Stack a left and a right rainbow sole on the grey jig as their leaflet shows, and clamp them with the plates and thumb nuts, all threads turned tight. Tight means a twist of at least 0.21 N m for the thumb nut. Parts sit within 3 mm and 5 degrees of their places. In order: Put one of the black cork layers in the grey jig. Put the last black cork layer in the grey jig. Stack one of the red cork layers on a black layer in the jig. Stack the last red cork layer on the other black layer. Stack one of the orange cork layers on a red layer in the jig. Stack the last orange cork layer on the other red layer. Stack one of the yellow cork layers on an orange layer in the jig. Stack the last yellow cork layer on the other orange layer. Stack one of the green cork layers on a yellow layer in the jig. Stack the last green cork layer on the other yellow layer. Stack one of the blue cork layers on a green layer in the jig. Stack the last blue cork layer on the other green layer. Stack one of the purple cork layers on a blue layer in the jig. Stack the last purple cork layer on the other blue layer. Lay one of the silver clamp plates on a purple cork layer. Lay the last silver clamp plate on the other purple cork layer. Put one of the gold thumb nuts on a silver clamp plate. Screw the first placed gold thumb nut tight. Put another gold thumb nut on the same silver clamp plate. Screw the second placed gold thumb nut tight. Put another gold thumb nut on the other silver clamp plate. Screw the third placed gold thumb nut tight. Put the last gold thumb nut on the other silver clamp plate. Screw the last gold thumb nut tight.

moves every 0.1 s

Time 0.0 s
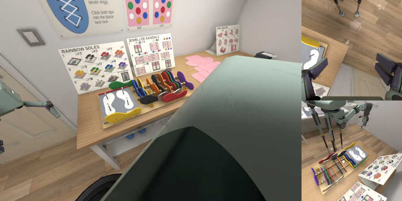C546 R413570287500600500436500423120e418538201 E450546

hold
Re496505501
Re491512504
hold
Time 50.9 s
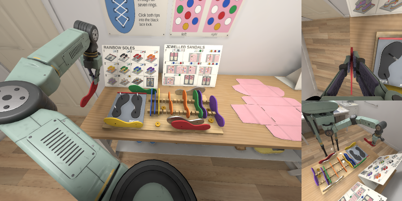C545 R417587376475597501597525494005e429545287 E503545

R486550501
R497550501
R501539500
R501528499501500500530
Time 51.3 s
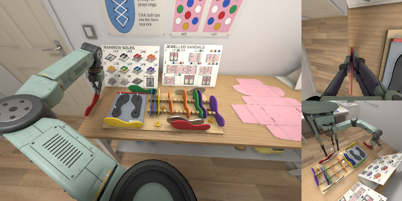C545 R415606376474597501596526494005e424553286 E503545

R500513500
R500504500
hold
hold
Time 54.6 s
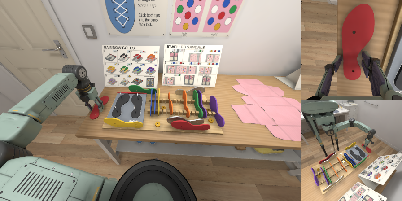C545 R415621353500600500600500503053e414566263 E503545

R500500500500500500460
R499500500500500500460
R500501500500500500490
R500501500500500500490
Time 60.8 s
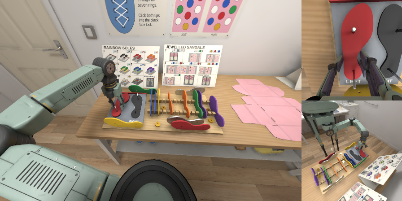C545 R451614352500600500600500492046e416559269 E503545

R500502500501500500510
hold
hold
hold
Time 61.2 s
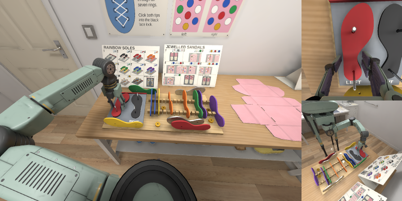C545 R451614352500600501600500492056e416559269 E503545

R500499500
hold
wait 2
R500489500
R500476500
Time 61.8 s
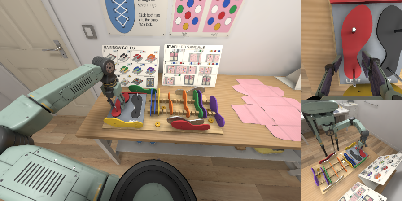C545 R451611352500600501600500492056e417558268 E503545

R501459500e505484502
R505449498499502500460
R524458491499511500460
R544474483500521500460
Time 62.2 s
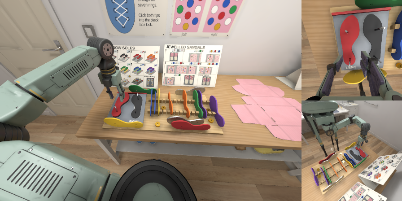C545 R457593350500600501598500481046e419551269 E503545

R557488478500528500462
R560497477499530500500
R562501476499531500500
R563501476499531500500
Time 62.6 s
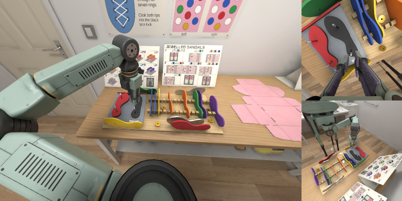C545 R483591340499600501581501442012e421549274 E503545

R562501476499531499500
R561501476499531499500
R561501476499530499500
R561500476499530499500
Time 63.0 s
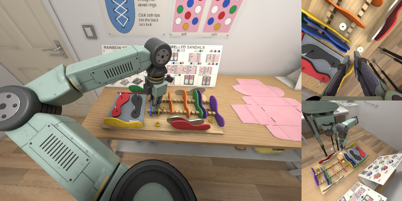C545 R509591330499600500548501412012e428547288 E503545

R563500476499531499500
R561501477500530499500
R558503477500529499500
R551505480499525500500
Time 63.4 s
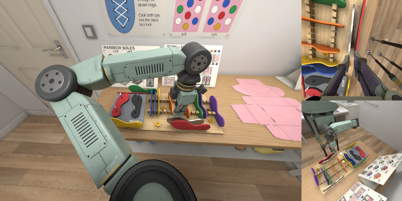C545 R533592320499600501507501400012e443545306 E503545

R533511487499516500500
R516515494500508499500
R504511498
R501504500
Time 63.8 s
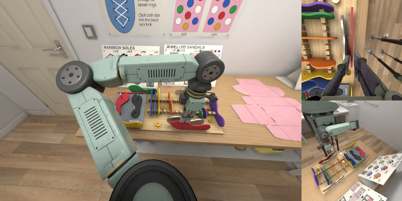C545 R540596317500600500496500400012e451545313 E503545

hold
hold
hold
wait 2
R498504500
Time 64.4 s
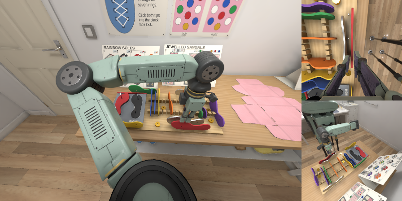C545 R540596318500600500496500400012e450545313 E503545

R497508499499501500500
R497512499
R498514500
R499513500
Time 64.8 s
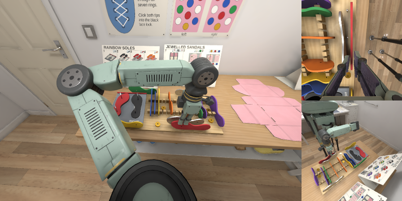C545 R539602318500600499495499400012e449548313 E503545

R500511500
R501507500
hold
R500500500
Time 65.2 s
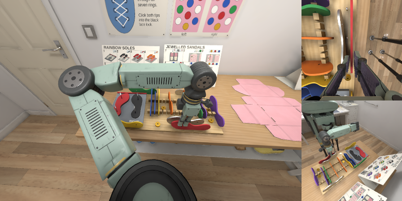C545 R539604317500600499495499400012e449549314 E503545

R500500500500500500488
hold
R500500500
hold
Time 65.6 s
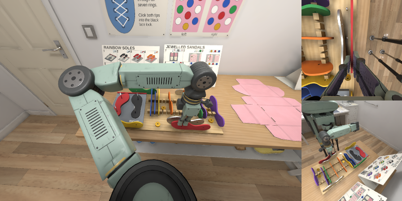C545 R539604317500600499495499400006e449549314 E503545

hold
hold
hold
hold
R500488500
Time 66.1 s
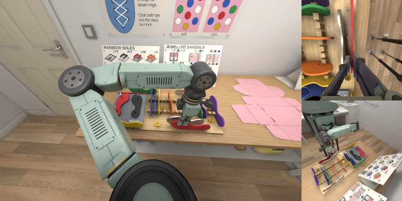C545 R539604317500600499495499400005e449549314 E503545

R500475500
R500461500
R500453500
R500459500500500500500
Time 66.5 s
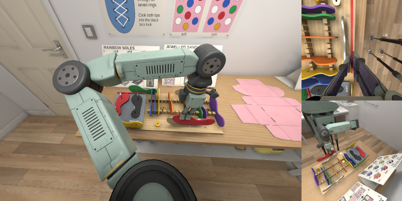C545 R539589318500600500495500400005e450543311 E503545

R500472499
R500487500
R500496500
hold
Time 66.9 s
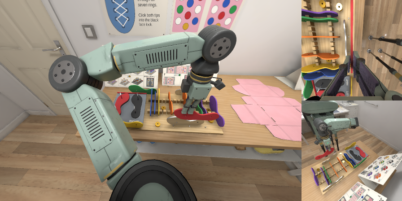C545 R539582317500600500495500400005e451540310 E503545

hold
R500499500
R499497501500499500500
R491498503501496500500
R480499505501493501500
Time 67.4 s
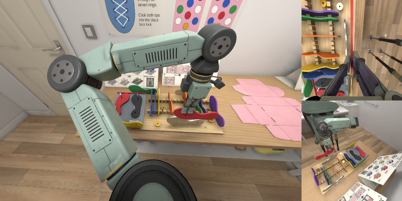C545 R537581318500600500498500400005e450540309 E503545

R464500508502488502500
R452500511502483502500
R443500513502480503500
R438500514503478503500
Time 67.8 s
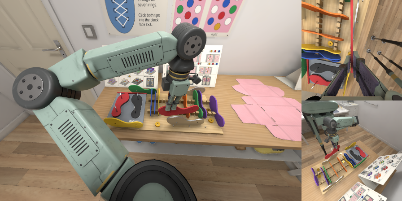C545 R518581322497600502521503402005e436543297 E503545

R439500514503478504500
R438500515503478504500
R438500515503478504500e479501457
R437500515503477504500e484491451
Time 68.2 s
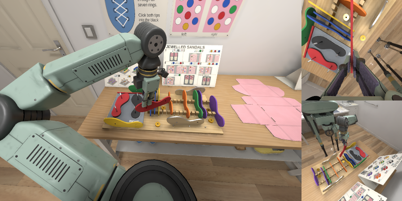C545 R492581328492600505550508414005e424546279 E503545

R438499514504478504500e489491455
R438499515504478504500
R438500515503478504500
R437500515503477504500
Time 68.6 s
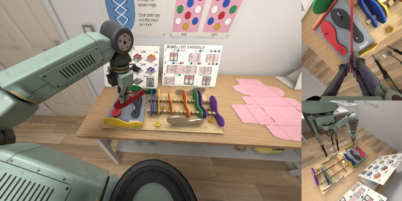C545 R466581335486599505575514435005e420545263 E503545

R438500515504478504500
R438499515504478504500
R437500515503478504500
R439500515503478504500
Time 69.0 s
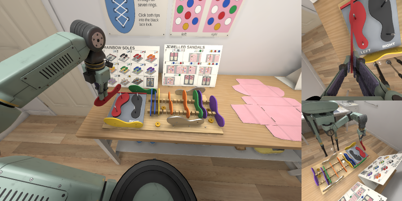C545 R439581340480598504591520463005e419545258 E503545

R438502515504478504500
R443507514504480504500
R457524510503485503500
R476541507502492502500
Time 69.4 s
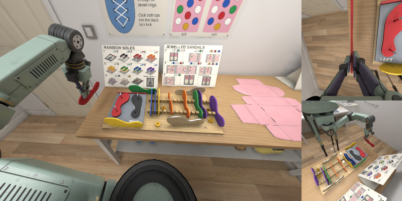C545 R416585346476597501597524492005e418547258 E503545

R491549503501497502500
R498548501
R501537501500500500500
R501524501500500499530
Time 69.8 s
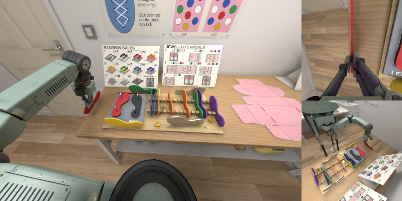C545 R414604346474597501596526495005e415555257 E503545

R500512500
R500505500
hold
hold
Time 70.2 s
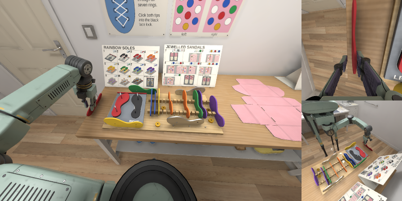C545 R414608346475597501597525495029e415557257 E503545

hold
R501501500500500500528
R505506500500500496500
R510514499500500491500
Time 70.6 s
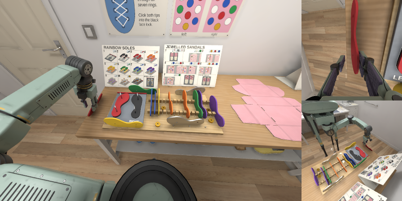C545 R414609347477597501597523495041e414558257 E503545

R513520499499500486500
R514522501499500485500
R509517510499502487500
R502511520499504491500
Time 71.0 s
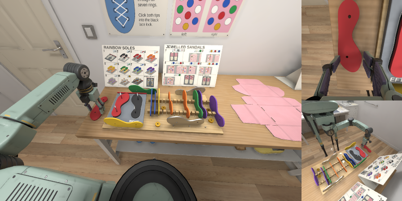C545 R419616347494600500600506494064e413566259 E503545

R495504530500506496500
R491499537500507499500
R491497532500506500500
R493498522501504500500
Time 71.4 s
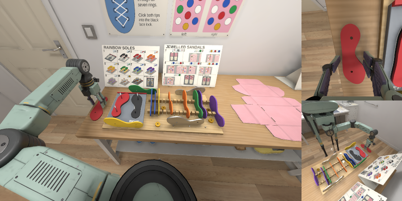C545 R417617361501600499599499485064e416567272 E503545

R495498511501502501500
R498499504
hold
hold
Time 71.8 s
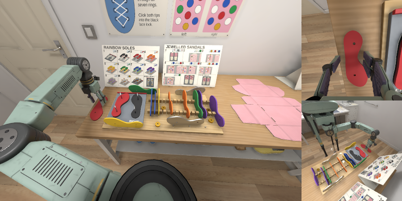C545 R416617364500600500599500483064e416567275 E503545

hold
R501504500500498500500
R503508501500497500500
R502510501500497500500
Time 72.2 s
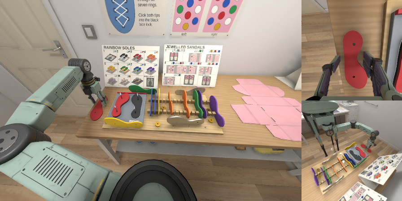C545 R416619364500600500599500486064e416568275 E503545

R501509500
hold
R500502500
hold
R500500500500500500460
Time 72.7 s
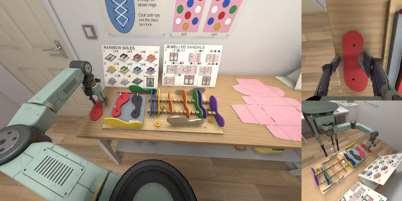C545 R416621364500600500599500486064e416569275 E503545

R500500500500500500460
R500500500500500500460
R500500500500500500460
R500501500500500500460
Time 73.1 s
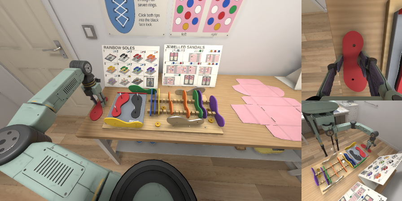C545 R416621364500600500599500486047e416569275 E503545

R500501500500500500490
R500501500500500500490
R500501500500500500490
hold
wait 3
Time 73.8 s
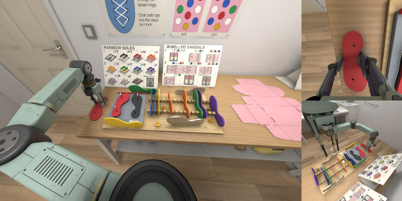C545 R416621364500600500599500486046e416569274 E503545

R500489500
R500475500
R500457500e504482503
R500445500500501500500e506478504
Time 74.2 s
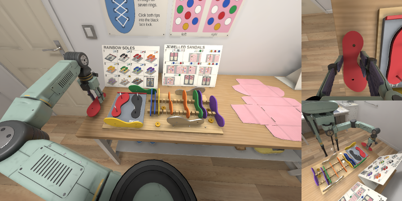C545 R416608364500600500599500486046e417565275 E503545

R505443499500507500500e509467504
R511452498499515500500e511464502
R519469496500525500500
R524488495500533500500
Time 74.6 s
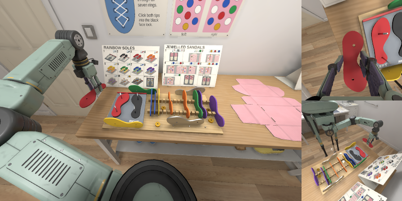C545 R421591363500600500594500466046e420552276 E503545

R526499494500536500500
R527500495499537500500
R527500494499538499500
R527500494500537499500e500497498
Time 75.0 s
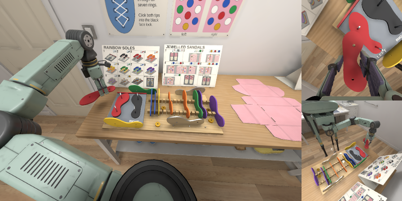C545 R434591361500600500557500418046e420554275 E503545

R527501494500537500500e502491497
R527500494500538500500e501496499
R526500494499537499500e500503503
R527500494499537499500
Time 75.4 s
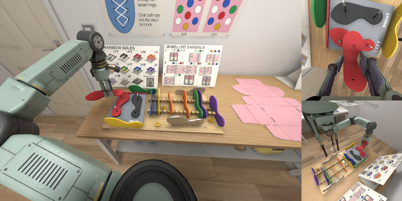C545 R445591358500600500505500400046e420552274 E503545

R527500494500537500500e502498503
R527500495500537500500e503492501
R527500494500538500500e502496503
R527500494500537500500
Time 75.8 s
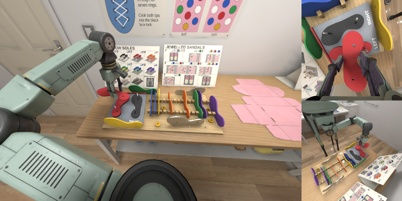C545 R457591355499600500452500412046e421551275 E503545

R527500494500537499500
R527499495499537499500e503499507
R527500494499537500500e505492506
R527500494500537500500e504497507
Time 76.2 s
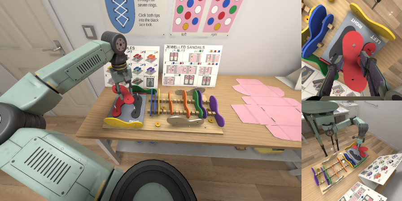C545 R468591353500600500413500451046e422551278 E503545

R526500494500537500500
R525501495500535500500
R523506496500531500500e503505511
R518513496500525499500e503496503
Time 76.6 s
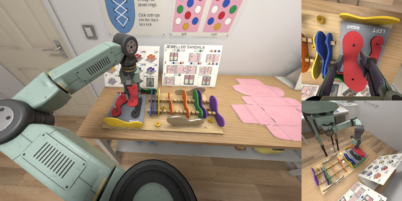C545 R479592351500600500400500498046e423553283 E503545

R510517497500514500500e501496499
R503516499500504500500e498504499
R500510500e498505500
Re499502499
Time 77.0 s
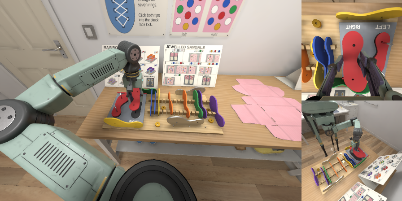C545 R480598350500600500400500506046e423553282 E503545

R500500500
hold
hold
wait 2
R500502500500499500500
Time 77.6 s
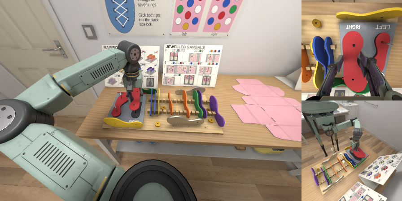C545 R480598350500600500400500505046e423553283 E503545

R499504500499498500500
R499505499
R500505500
hold
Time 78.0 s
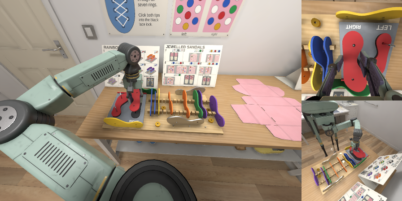C545 R480600350500600499400500504046e423554283 E503545

R500501500
hold
hold
R500505500
R500510500
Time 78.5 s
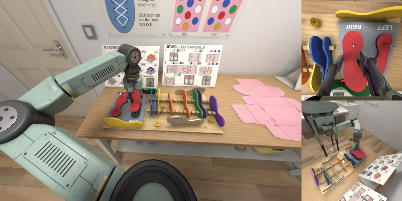C545 R480601350500600499400500504046e423554283 E503545

R500512500
R500510500
R500506500
hold
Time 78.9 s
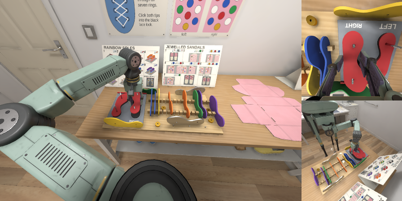C545 R480604351500600501400500504046e422556282 E503545

hold
hold
R500499500
R500495500
R500495501
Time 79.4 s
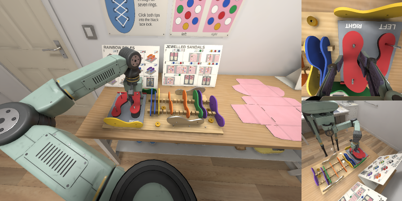C545 R480603350500600499400500504046e422556283 E503545

hold
hold
hold
R500504500
R500507500
